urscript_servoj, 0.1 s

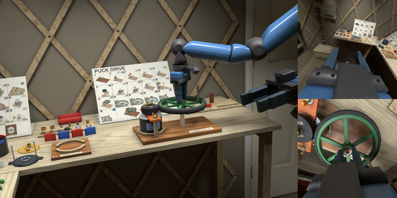R joints 0 46 55 0 -101 30, 684 -217 155, 0 0 -100, -50 -86 0, 31. L joints 25 -17 137 0 -42 0, 482 403 307, 89 41 -20, 42 -91 0, 56. Torso joints 758. Base. Camera 618 1168 531, 15 -95 -26, -99 -13 -7
servoj([0.0016, 0.7967, 0.9632, -0.0026, -1.7592, 0.5236]) # right
rq_move(172) # right
servoj([0.4366, -0.2911, 2.3889, 0.0016, -0.7283, -0.0052]) # left
rq_move(103) # left
set_torso([0.758])
set_base([0.000, 0.000, 0.0000])

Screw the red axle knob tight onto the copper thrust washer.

servoj([0.0028, 0.7964, 0.9803, 0.0005, -1.7728, 0.5230]) # right
set_base([0.000, 0.000, 0.0002])
